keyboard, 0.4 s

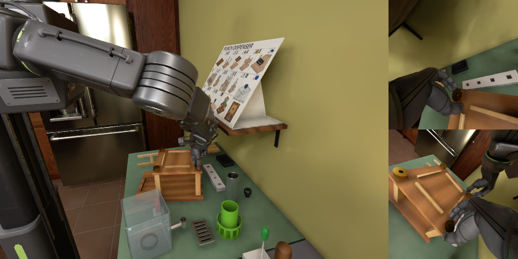R 3 389 640, 1 100 -9, -17 9 98, 33, tips 13 17 104, 20 62 105, 6 62 106, -8 34 55, -18 33 50. L 0 389 798, -6 100 -6, -71 -9 -70, 32, tips 13 -17 104, 20 -61 105, 5 -62 105, -9 -33 56, -18 -33 50. Base. Camera 549, -1 36 93, 100 2 0

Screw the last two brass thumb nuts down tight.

R> d1 e1 x28 thumb 2 23 -9 index -1 -10 -4 middle -1 -9 -5 ring 0 0 -2 little 0 0 -2 L> s1 e2 x27 thumb 2 -19 -7 index -2 7 -3 middle -1 7 -3 ring 0 0 -3 little 1 0 -2
